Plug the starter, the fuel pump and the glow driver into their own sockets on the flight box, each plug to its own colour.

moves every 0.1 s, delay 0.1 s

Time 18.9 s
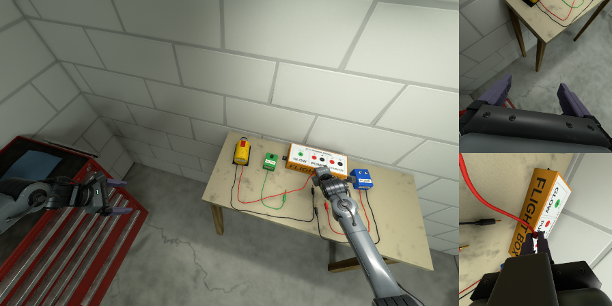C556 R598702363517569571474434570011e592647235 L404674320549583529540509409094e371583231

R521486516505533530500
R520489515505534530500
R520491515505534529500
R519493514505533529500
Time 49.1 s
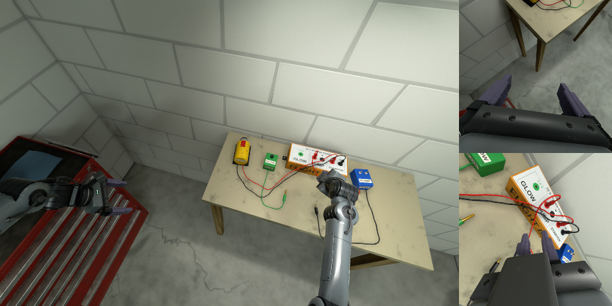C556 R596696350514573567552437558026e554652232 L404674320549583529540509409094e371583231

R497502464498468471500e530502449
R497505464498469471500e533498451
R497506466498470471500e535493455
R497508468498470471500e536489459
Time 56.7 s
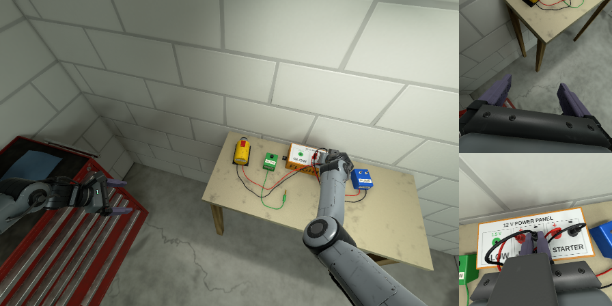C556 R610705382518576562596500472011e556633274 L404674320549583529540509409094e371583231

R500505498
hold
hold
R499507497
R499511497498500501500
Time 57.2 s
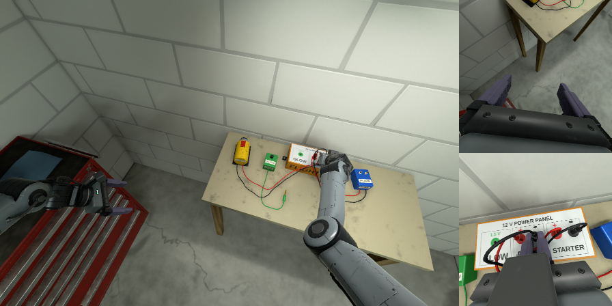C556 R610706382518576562596500472011e557633274 L404674320549582529540509409094e371583231

R499513496
R499512495497500501500
R498515494
R498517494
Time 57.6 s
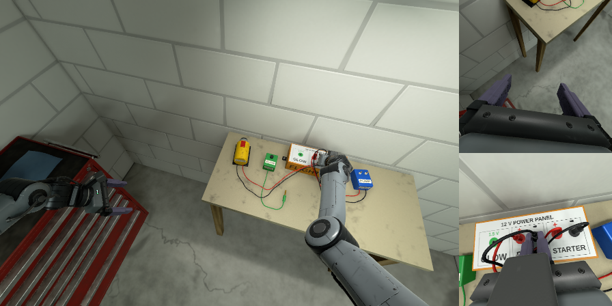C556 R610707382518576562596500472011e558633274 L404674320549582529540509409094e371583231

R498518494
R498516493
hold
R498515493
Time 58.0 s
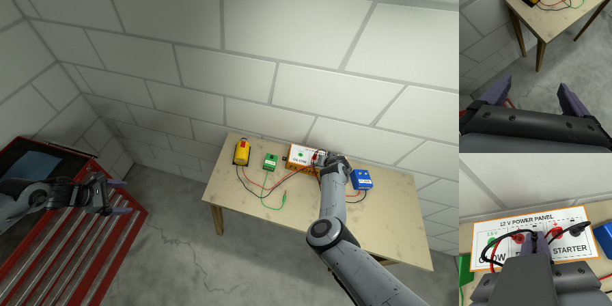C556 R610709382518576562596500472011e558633274 L404674320549582529540509409094e371583231

R498511495
R499506496498501501500
R499502498
R499499499499500500500
R500498499
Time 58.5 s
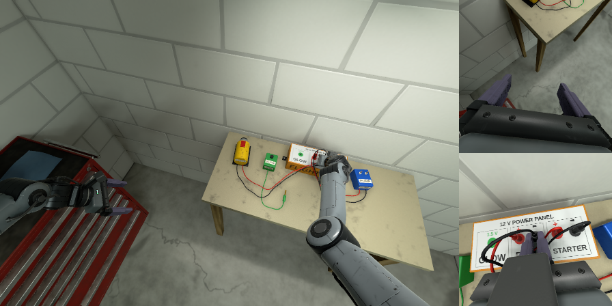C556 R610708382518576562596500472011e558633275 L404674320549583529540509409094e371583231

hold
hold
R500498499500500500515
hold
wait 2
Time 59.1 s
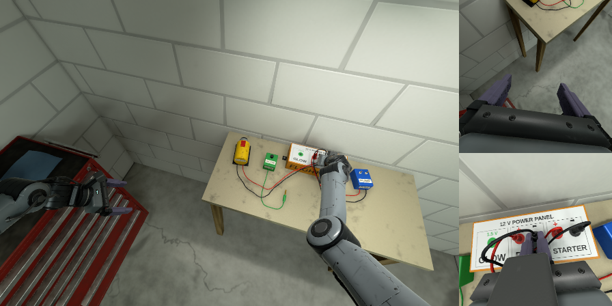C556 R610708382518576562596500472011e559633275 L404674320549583529540509409094e371583231

hold
hold
hold
hold
R497494494500499500500
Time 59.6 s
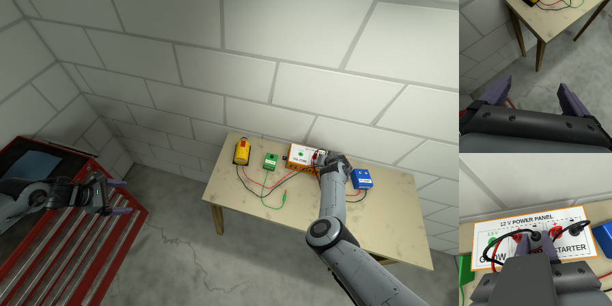C556 R610708382518576562596500472026e558633274 L404674320549583529540509409094e371583231

R494487487499497498500e479508488
R490487482497490492500e477512480
R488486481496483486500e482516472
R484488478496478482500e486519466
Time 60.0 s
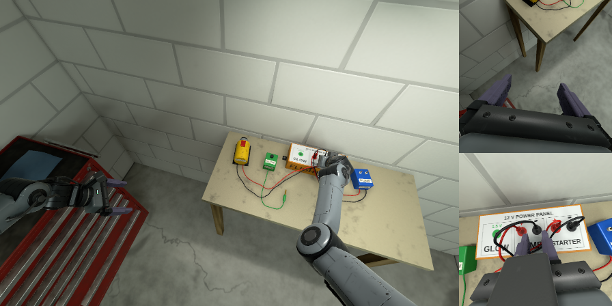C556 R607703376518577562598491483026e549638266 L404674320549583529540509409094e371583231

R481489476496476479500
R477491474495474477500
R475493474495472476500
R473494473495470474500
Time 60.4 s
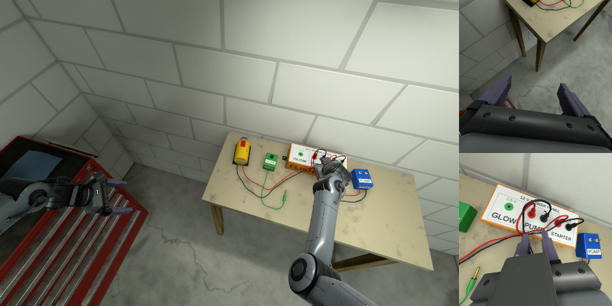C556 R599698366519575563592464516026e546645252 L404674320549583529540509409094e371583231

R471496471495469472500
R470499470494468471500e514513451
R470501471494468470500e519509454
R470503472494468469500e527506457
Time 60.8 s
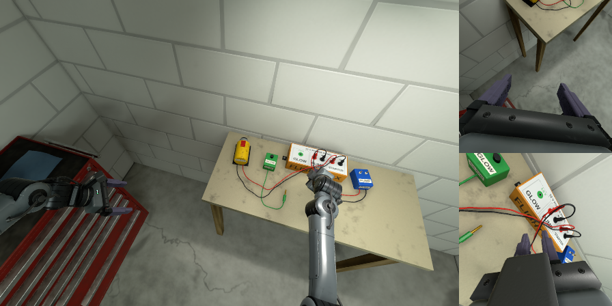C556 R586696353520573566552435556026e550652231 L404674320549583529540508409094e371583231

R470505473494468468500e532503463
R471507475494469469500e533501471
R472509477494470469500e533499479
R475511479494471470500e531497487
